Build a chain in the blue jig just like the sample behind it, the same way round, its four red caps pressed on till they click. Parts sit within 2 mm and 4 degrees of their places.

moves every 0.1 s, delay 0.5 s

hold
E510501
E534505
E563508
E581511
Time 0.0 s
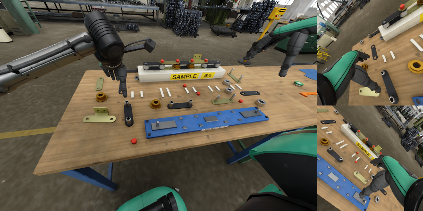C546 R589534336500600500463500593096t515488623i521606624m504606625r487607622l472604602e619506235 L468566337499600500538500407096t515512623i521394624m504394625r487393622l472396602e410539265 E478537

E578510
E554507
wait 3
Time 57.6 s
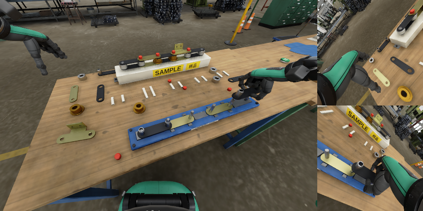C550 R591577331501600500465500594019t518523608i517568608m506545564r490543556l478542552e628528229 L400553346499600501500501400096t515512623i521394624m504394625r487393622l472396602e374534246 E500540

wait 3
R500500499500500501500
R500501500499500503500
R500502500499499503500
R499502500499499503500
R499502500498499502500
R500503500498500502500
R500504500499500502500
R500506500
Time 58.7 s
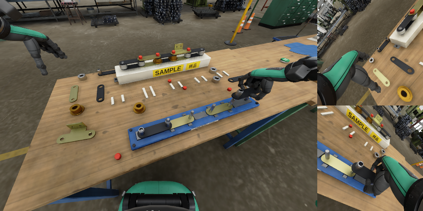C550 R591578331498600499465500594019t518523608i517568608m506545564r490543556l478542552e628528229 L400553346499600501500501400096t515512623i521394624m504394625r487393622l472396602e374534246 E500540

R499507500500499501500
R499508500
R500511500
R500514499
R500516499
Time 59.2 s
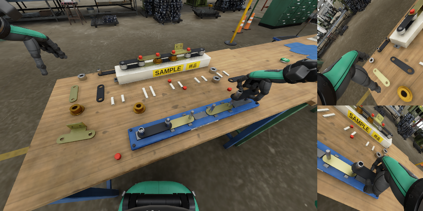C550 R591581331494600497464501593019t518523608i517568608m506545564r490543556l478542552e628529230 L400553346499600501500501400096t515512623i521394624m504394625r487393622l472396602e374534246 E500540

R500516499
R500515500
R500513500
R500507500
hold
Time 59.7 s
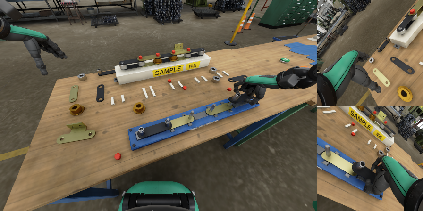C550 R591586331494600497464501593019t517523607i517568608m506545564r490543556l478542552e628530231 L400553346499600501500501400096t515512623i521394624m504394625r487393622l472396602e374534246 E500540

hold
hold
hold
R499500499t499507498i501492497
Rt500500499i500499500
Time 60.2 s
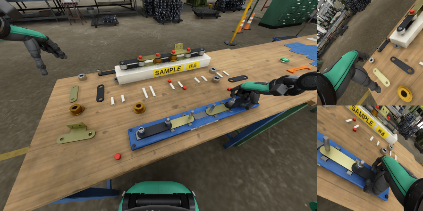C550 R591593331494600497463501593019t517523607i517568608m506545564r490543556l478542552e628531231 L400553346499600501500501400096t515512623i521394624m504394625r487393622l472396602e374534246 E500540

Rt500499500i500501500
Rt500498500i500502500
Rt500497500i500503500
Rt500496500i500504500
Rt499494500i499508499m500499504r500498503l500498502
Rt499497500i499506499m500499507r500499503l500499503
Rm500499507r500498507l501498505
Rm500500506l500499504
Rm500500504r500500504
Rr500500502l500500502
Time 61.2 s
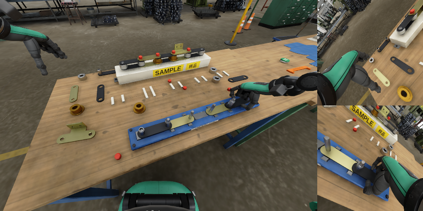C550 R590593331494600497463501593025t517519607i517572609m506544564r490543556l478542552e628531231 L400553346499600501500501400096t515512623i521394624m504394625r487393622l472396602e374534246 E500540

Rr500500502l501500502
Rl501500502
Rl500500503
Rr500499501 Lm500501500
Rm500500501 Li498500500m500515500r500508501l500501501
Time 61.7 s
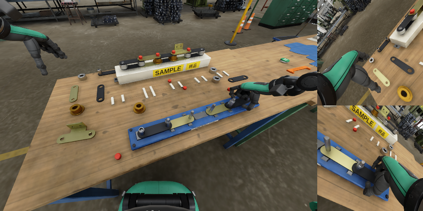C550 R591593331494600497463501593029t516516607i516577608m506543573r490541564l478539557e628531231 L400553346499600501500501400096t515512623i521394624m504394625r487393622l472396602e374534246 E500540

Li496500500m500547485r500538496l502520507
Rl501499501 Li495500500m501555465r502563471l505552499
Lm502543453r502555450l507563471
Li498500500m502519463r502528451l505543452
Lr501505472l502514460
Ll501500484
Lr500499497l501500498
R501497500 L502501503500499500500t500495501i500505501r500500498l500500497
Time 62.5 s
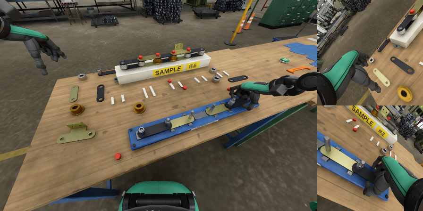C550 R591593331494600497464501593029t516516607i516577608m506543575r490540566l479539560e628531231 L400553346499600501500501400081t515512623i517394624m504438611r487432616l474418609e374534246 E500540

R501489500l499501500 L504504508t500489501i500511501
R500479501 L506507513500498500500t500488501i500511501
R500471501500501500500l500500499 L507510518500496500500t500489500i499512496
R500465504500503499500 L509512522500496500500t500490494i500513487l501500500
R501459510500507499500 L511514526500495500500t500488487i501514483
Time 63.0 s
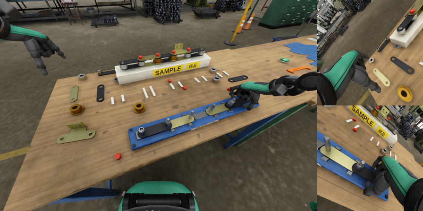C550 R591593331494600497463501593029t516516607i516577608m506543575r490540566l479539560e628531231 L400553346499600501500501400072t515512623i516395624m506457574r490460568l479462563e374534246 E500540

R501457517501511498500 L513516530500495500500t501488483i501508488e513505526
R501456522501514498500 L514517533500494500500t500495491i500503494
R501458522501515497500e494519532 L515518534501494500500t499497495i499499500
R501461520501514497500 L515519535501494500500t499497499i500503499m500500499l500500499
R500467517501512497500 L515519535501494500500t500499498i500501499m500499500l500499500
